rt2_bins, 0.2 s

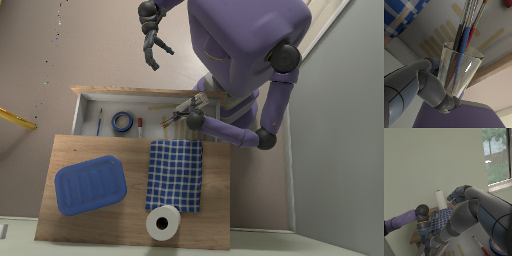R 425 -31 259, -14 88 -46, 91 30 28, 83, tips 17 -11 104, 26 92 107, 7 92 107. L 387 123 40, -57 -74 -36, -10 -36 93, 54, tips 17 -7 106, 26 -76 107, 7 -76 107. Camera 653 462 1143, -17 -22 -96, -81 59 0

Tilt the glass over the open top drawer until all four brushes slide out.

0 128 128 128 128 128 128 0 128 128 128 128 128 128 128 128 128 129 128 127 128 137 128 134 128 128 128 128 128 128 128 128 128
